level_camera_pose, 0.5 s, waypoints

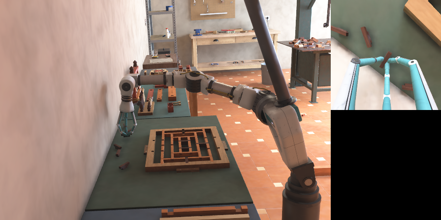R -260 681 1799, -12 99 10, 15 12 -98, 6, tips 0 -13 198, 5 7 196, -3 7 196. Base. Camera 710, -2 29 96, 100 6 0
R435670700488599510515512402006t500500500i500500500m500500500 B500500500

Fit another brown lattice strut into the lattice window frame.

R450658690488599510515512402018t500522491i480485489m520484489
